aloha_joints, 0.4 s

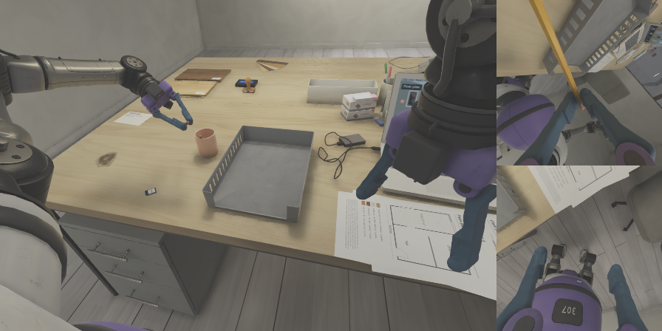R joints 107 7 -87 85 -74 96 -101, 444 31 277, 0 0 -100, 0 -100 0, 100. L joints 54 106 -75 81 162 -82 50, 335 575 196, 36 -77 -52, 92 20 35, 6. Torso joints 164. Camera 206 -53 519, 34 71 -62, 87 -49 -8
[0.948, 1.855, -1.313, 1.409, 2.835, -1.426, 0.879, 0.06, 1.862, 0.113, -1.523, 1.476, -1.288, 1.675, -1.758, 1.00, 0.164]

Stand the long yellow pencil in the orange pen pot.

[1.489, 1.805, -1.684, 1.290, 2.860, -1.390, 1.083, 0.03, 1.862, 0.114, -1.523, 1.476, -1.288, 1.675, -1.758, 1.00, 0.164]
